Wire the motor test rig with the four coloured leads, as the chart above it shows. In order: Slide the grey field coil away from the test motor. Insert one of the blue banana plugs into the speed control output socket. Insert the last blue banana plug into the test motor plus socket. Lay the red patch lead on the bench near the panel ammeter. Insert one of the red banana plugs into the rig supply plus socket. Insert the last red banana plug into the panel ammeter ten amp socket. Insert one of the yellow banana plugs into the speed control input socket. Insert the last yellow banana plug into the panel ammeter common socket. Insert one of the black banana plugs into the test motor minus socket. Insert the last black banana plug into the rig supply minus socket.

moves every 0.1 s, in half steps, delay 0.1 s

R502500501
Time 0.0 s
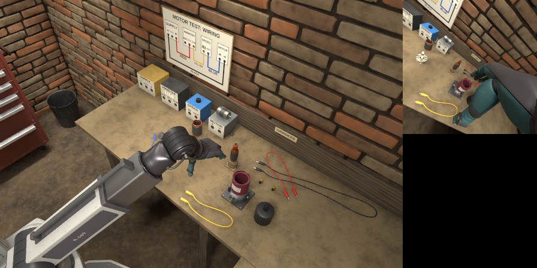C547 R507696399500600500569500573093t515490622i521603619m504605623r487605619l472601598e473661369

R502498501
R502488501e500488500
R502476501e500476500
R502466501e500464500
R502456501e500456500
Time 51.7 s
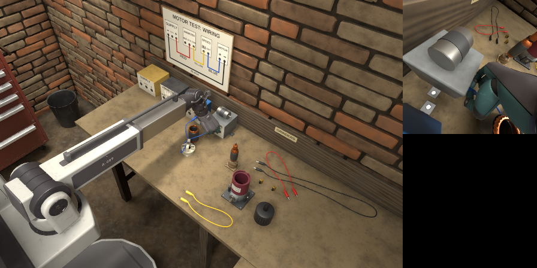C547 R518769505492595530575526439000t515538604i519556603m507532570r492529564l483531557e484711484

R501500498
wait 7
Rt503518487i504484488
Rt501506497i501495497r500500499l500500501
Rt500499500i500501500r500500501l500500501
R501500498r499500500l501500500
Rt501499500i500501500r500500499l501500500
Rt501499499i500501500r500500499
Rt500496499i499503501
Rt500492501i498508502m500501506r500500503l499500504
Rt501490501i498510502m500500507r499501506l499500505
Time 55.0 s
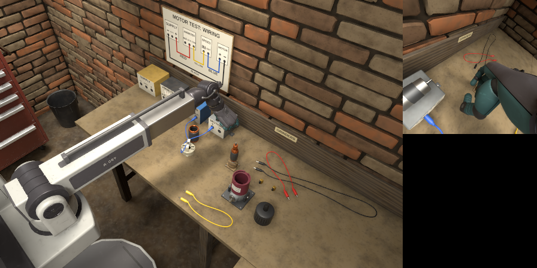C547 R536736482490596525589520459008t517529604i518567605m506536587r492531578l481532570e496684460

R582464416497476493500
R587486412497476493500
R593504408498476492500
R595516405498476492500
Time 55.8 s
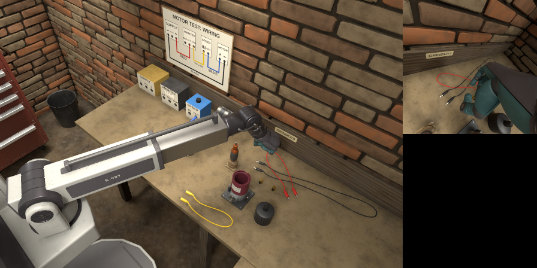C547 R573732444492598519599510493008t517529604i518567605m506536587r492531578l481532570e527682422

R570572420500476493500
R564586425500478493500
R562594428500478493500
R555594434500478493500
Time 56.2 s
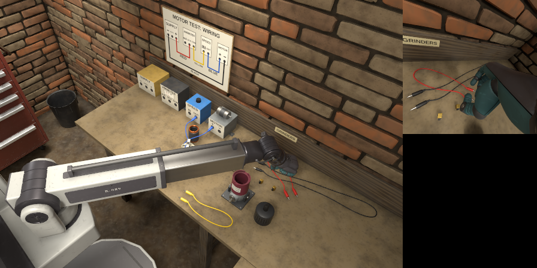C547 R589746426493598518599505511008t517529604i518567605m506536587r492531578l481532570e541695404

R546586444500480493500
R535574456499484494500
R521550473499490497500
R511528488501494498500
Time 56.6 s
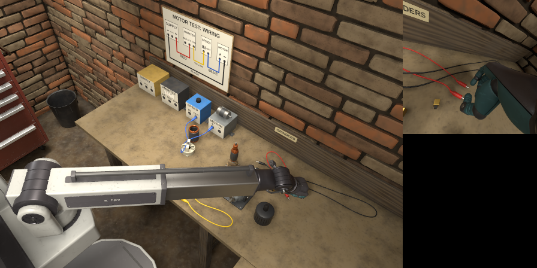C547 R599765414495598517597501525008t517529604i518567605m506536587r492531578l481532570e552712390

R503514495
hold
hold
hold
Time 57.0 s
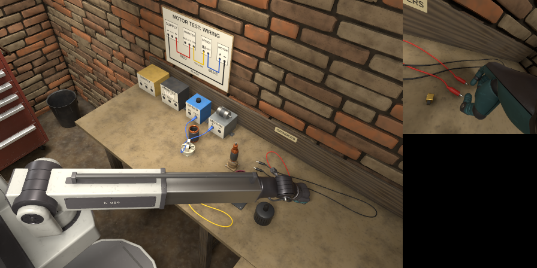C547 R601769412495598518596500528008t517529604i518567605m506536587r492531578l481532570e553716388

hold
hold
R499498504
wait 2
R499502502
R497508508
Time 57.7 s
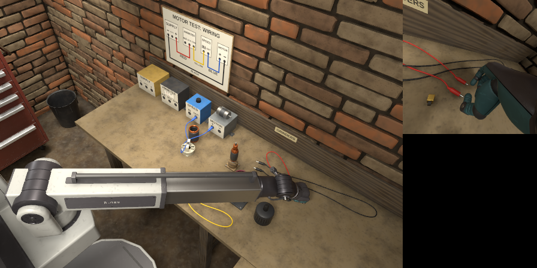C547 R601768413495598517596500528008t517529604i518567605m506536587r492531578l481532570e553716388

R493514517
R487522525498502499500
R485528529
R489532524500502500500
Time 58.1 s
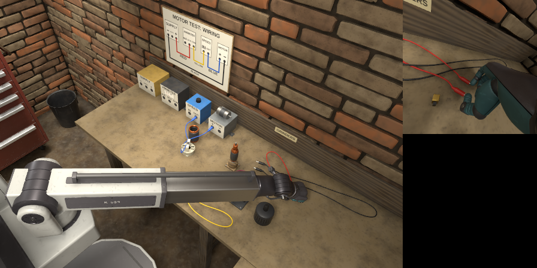C547 R599771415495598517596500527008t517529604i518567605m506536587r492531578l481532570e552718391

R495532514
R499524509
R499518504
hold
